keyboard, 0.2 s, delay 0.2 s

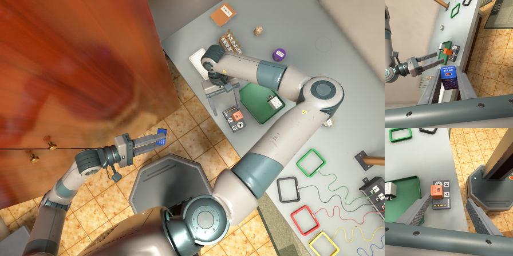R 136 968 161, 27 83 -50, -94 11 -33, 88. L -122 884 28, 85 44 29, -18 77 -61, 34. Camera 1091, -1 100 8, 100 1 0

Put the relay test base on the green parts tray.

R> d4 f2 w4 q2 j1 L> r1 w2 k2 q1 l1 x10
